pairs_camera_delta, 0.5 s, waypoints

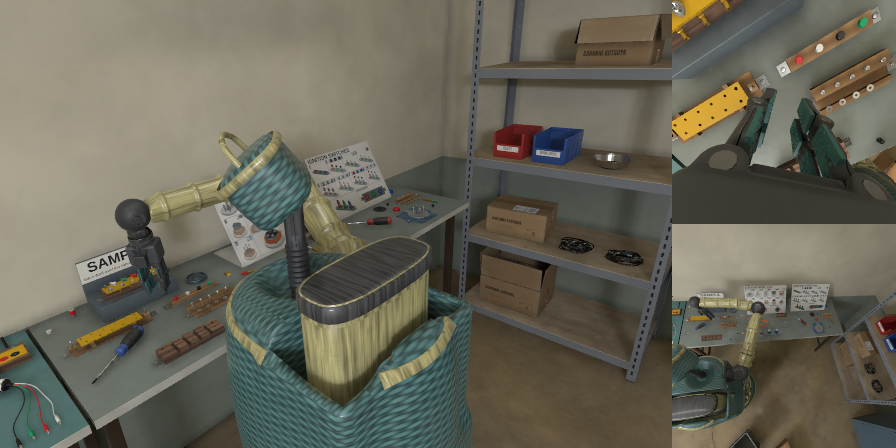R -515 174 1262, 6 86 51, 100 -7 -1, 31. Base. Camera 735, -6 -92 -39

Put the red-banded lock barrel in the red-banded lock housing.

position x=-192 y=+29 z=-38 rotation rx=+0.7 ry=-29.1 rz=-10.7 | base forward=+0 left=+0 turn_left=+0.0
